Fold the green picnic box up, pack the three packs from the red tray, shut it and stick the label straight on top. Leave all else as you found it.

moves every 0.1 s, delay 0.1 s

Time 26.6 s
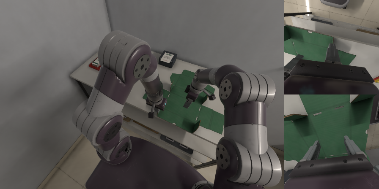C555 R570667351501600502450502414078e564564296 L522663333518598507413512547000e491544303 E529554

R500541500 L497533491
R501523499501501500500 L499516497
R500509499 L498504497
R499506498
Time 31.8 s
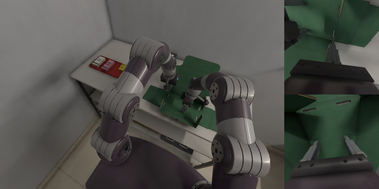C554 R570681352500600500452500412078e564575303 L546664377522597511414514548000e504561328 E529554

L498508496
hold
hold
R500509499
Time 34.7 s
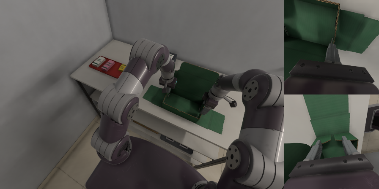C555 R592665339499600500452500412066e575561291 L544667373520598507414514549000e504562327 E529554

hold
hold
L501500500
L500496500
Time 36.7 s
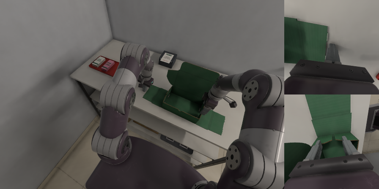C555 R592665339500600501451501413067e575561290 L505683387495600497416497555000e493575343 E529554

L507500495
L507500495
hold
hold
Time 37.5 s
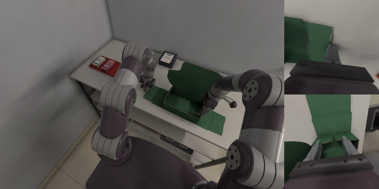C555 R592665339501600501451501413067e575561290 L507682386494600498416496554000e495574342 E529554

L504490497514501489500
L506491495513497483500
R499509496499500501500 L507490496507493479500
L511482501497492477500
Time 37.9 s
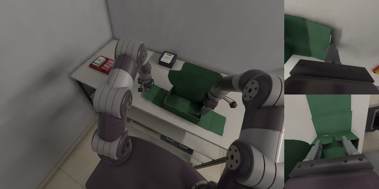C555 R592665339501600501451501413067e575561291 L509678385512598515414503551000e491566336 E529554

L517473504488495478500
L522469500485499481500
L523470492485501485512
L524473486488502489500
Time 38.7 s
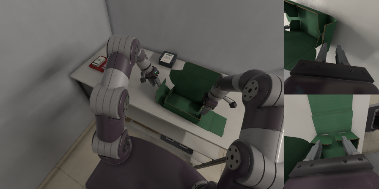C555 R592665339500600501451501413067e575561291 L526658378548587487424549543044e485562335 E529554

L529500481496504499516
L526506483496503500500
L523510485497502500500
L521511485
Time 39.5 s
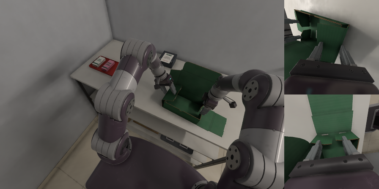C555 R592665339500600501451501413067e575561291 L545662366549585479427553544051e496565333 E529554

L503516501508500513500
L503521501511500517500
L504525500512500518500
L505529500513500518500
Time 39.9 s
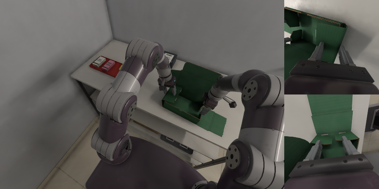C554 R592666340500600501451501413067e576562292 L545664367530595490418531549051e501563330 E529554

R500508497499500500494 L506533500514500516497
R502502502500500500500 L503499501496500495500
R503502504
L504500505496500491503
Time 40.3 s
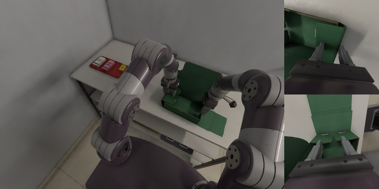C554 R592665340500600501451501413061e575561292 L544664368518598496415518550048e505561327 E529554

hold
hold
hold
hold
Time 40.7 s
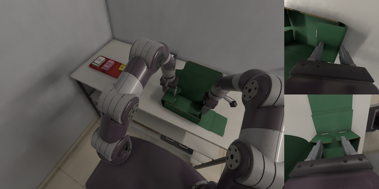C555 R592665340500600501451501413061e575561291 L545664367521598495416521550052e504561327 E529554

R499504498 L498500500503503501510
R499505498 L497497500505505503519
R499507498 L497497502504503502500
L497500503
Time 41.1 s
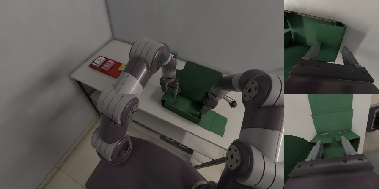C555 R592665340501600501451501413060e575561291 L544664367519598498418516554071e504560326 E529554

R499508498 L497501503
hold
hold
hold
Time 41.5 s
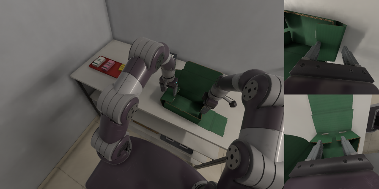C555 R592665340501600502451502413060e575561291 L543664369519598499418516554071e504560326 E529554

hold
L501505501493500490503
L503507501487500481496
L506505500488500482500
L510501497493500489492
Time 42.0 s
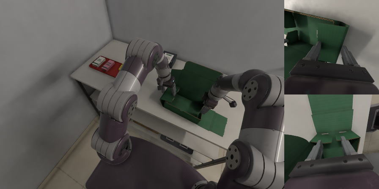C555 R592665340501600502451502413060e575561291 L544666369535593487422536551067e501563331 E529554

L512499495497500494500
L512499495498500497494
L510499497
L508499499
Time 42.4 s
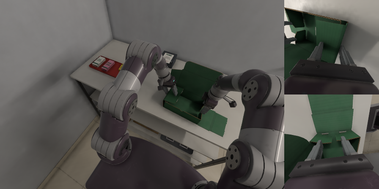C555 R592665340501600502451502413060e575561291 L548666367542589482426545549053e500566333 E529554

L505501501502500502500
L503504501504500505500
L501509500507500511500
L501514500511499516497
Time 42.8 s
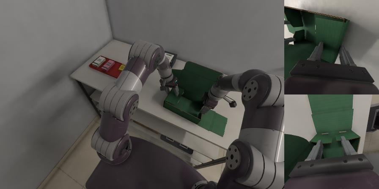C555 R592665340501600502451502413060e575561291 L550667367537592485423539551053e502566332 E529554

L501515500514499518500
R500507497499500501497 L501515501516499517500
L502514503517499511500
R500508497499500501495 L503513506517499504494
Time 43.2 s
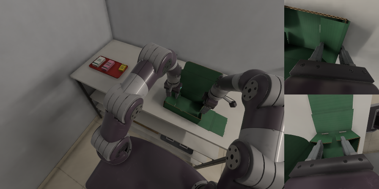C555 R592665340500600502451502413056e575561291 L550673368514599506417509555050e510566328 E529554

L503511507516499497500
R500507498 L502511508516499493495
R500507498498501500500 L502509508515500491500
L503507507513500491493
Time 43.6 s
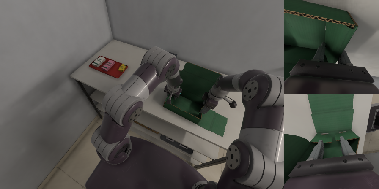C555 R592666340500600502452502413053e575562291 L552678371519594529416500554040e513567324 E529554

L502504507511500492500
L501502507510500494490
L498500506507500497500
L496499505503500499490
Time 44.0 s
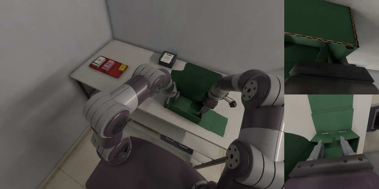C554 R593666340501600501451501413053e576562292 L552679374530585542417502555026e505576316 E529554

L495499505501499501490
L496498505501499502490
L497498504501499502491
L498498503501500501493
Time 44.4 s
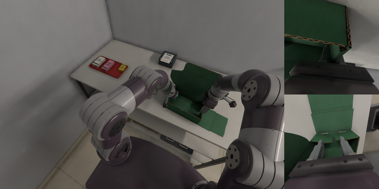C555 R592666340500600501451501413053e575562292 L551678375530585543417502555013e503577315 E529554

L498498502501500501493
L498498502501499500493
L499498501500499500494
L499498501
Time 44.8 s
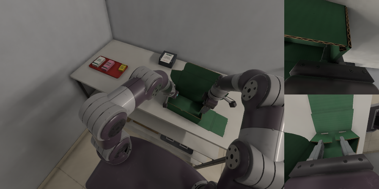C555 R592666340500600501451501413053e575562291 L551678375530585544416501555012e503577314 E529554

hold
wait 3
L499503501500500500509
L499507501
L499510500
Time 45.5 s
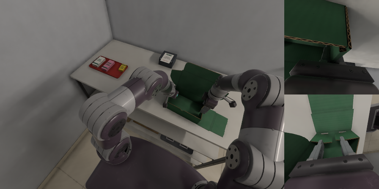C555 R592666340500600501451501413053e575562292 L551679375530585544417501555014e503578315 E529554

L498512500
L498513501
L499514501500499500500
hold
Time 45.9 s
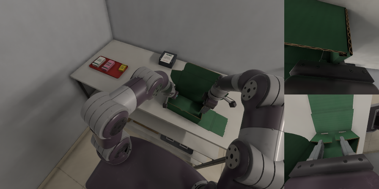C554 R592666341500600501451501413053e576562292 L551680375529585543417501555014e504579316 E529554

hold
hold
R500505498 L499510502
R500502498 L499508502
R500499498 L499506502
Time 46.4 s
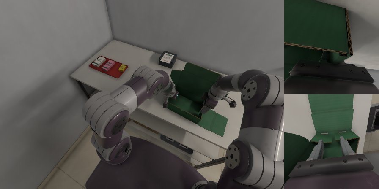C554 R592666341500600501451501413053e576562292 L551680375529586543416501555014e504578316 E529554

R499496497 L499504502
R497489495 L499501502
R498483490500502500460 L499498502502500499510
R513485476500512500460 L499495501502500499508
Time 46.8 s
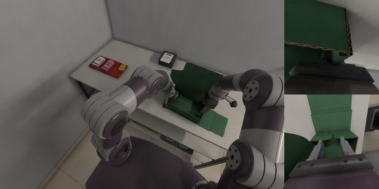C555 R592664339500600500451500413054e574560290 L550680374529586543416501555014e503578315 E529554

R529490465500524500460 L499493501501500500500
R531497468500530500482 L499493498497500502500
R525504480499531500500 L498494495493500505500
R521508486498531499500 L496495495491500506500
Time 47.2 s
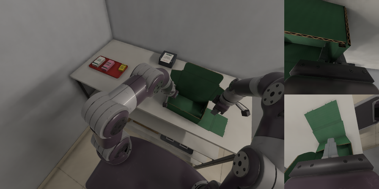C555 R601659328500600501428501431000e578555282 L550678374528587541417501555022e504574317 E529554

R520510488498530499500 L495497495490500506500
R520510488498529499500 L495497494491500506500
R523511487499531499500 L495496493491501507500
R527513485499537499500 L496494491489501507489
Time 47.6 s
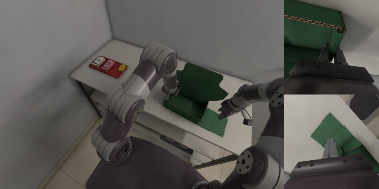C555 R610664322501600498405500470000e584557281 L548677372520594529416501555022e511564325 E529554

R528515485499540499500 L498495492490501505500
R527515485498541498500 L499498497
R523521487498535498500 L499501500499500501500
R519530490499524499500 L499501500
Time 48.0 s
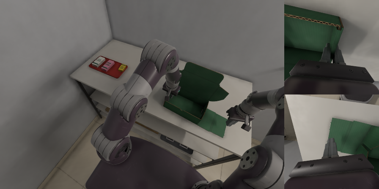C555 R622670316500600495404501528000e592562281 L547675370513598517417501556014e512563327 E529554

R512529493500513499500
R504519497500505499500
R499510500
R498506500
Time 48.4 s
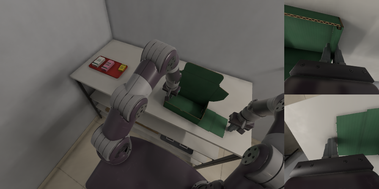C555 R627681313500600494413503550000e598570283 L547676370512598517417501556014e512563327 E529554

R496504501
R493503503500500500500
R491503505
R490503506
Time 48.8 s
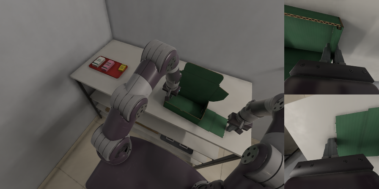C555 R627682314501600495414503550000e598571285 L547676370512598517417501556013e512563328 E529554

R491503504
hold
hold
hold
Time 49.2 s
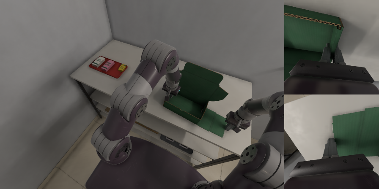C555 R625682315501600494414504551000e597571285 L547676370512598517417500556014e512564328 E529554

R494502502
hold
hold
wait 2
R495497500
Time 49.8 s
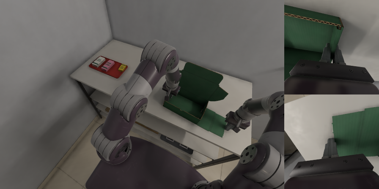C555 R625682315501600494414504551000e597571285 L547676370512598517417500556014e512563328 E529554

R496493500502499500500
R497489500508499496500
R496489501515499493500
R494490501519502496500
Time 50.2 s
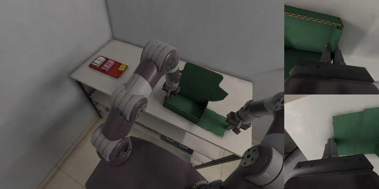C555 R625680315506600502414504551000e595568282 L547676370512598517417501556014e512563327 E529554

R494491501520506501500
R495487502517508509500
R493478507514508518500
R488471512512505522500
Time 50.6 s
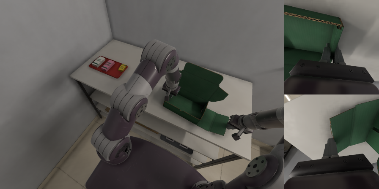C555 R623675316501596528420484558000e594562274 L547676370512598517417501556014e512563327 E529554

R483470513509501521514
R479472514506498517500
R476476515503497513536
R474480516502495509500
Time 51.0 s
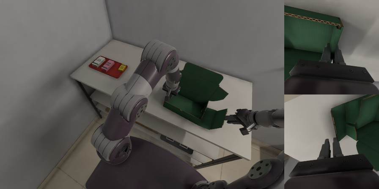C555 R616662322476589539429456556028e596559269 L547676370512598517417501556014e512563327 E529554

R472484516502493506522
R471490517502493505500
R471497518501495505520
R474505517500497506500
